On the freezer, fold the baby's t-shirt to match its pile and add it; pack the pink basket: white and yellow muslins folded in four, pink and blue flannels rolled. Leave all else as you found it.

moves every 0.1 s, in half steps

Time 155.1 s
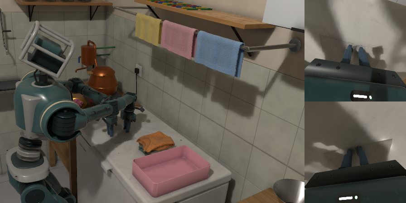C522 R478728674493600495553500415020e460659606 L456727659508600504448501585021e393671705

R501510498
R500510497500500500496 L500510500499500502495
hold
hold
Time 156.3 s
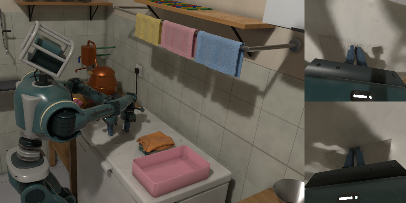C522 R478728674493600496553500415008e462658605 L456727659508600505448500585009e393671705

hold
R501510498499500502497 L500510500499500502497
L500510500499500502504
R500510500499500502503
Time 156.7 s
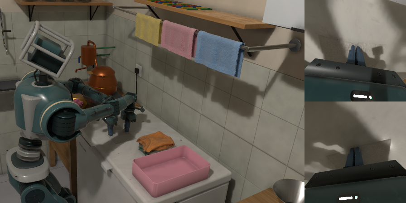C522 R478728674493600496553500415004e461659606 L456727659508600504448500585004e393671704

hold
R500508500500500500495 L497510500500500500495
R498510499
hold
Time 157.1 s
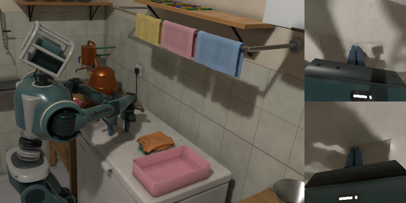C522 R478728674493600496553500415003e461658605 L456727659509600505448501585002e393671705

hold
R500508500
hold
R500510500
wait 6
R500508500
hold
hold
R500494500 L497496500500500503500
R502478501 L497480500
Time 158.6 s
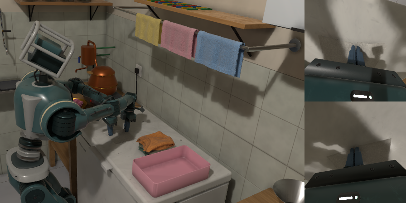C522 R478728674493600496553500415003e462658605 L456727659508600505448500585002e393671705

R504466501 L500468500499500502500
R503464500 L498464499
R503464500498500499500 L498464499
R503466500 L498466499500498503500
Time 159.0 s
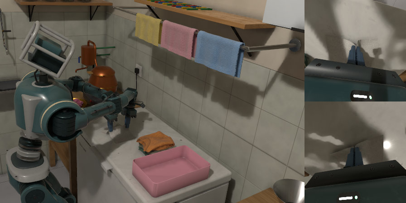C522 R479721674493600496553500415003e463654605 L455720659508600504448500585002e394668705

R501466498 L498468499
R503464500500500500500 L498468499
R503464500 L498466499
R503466500 L498466499
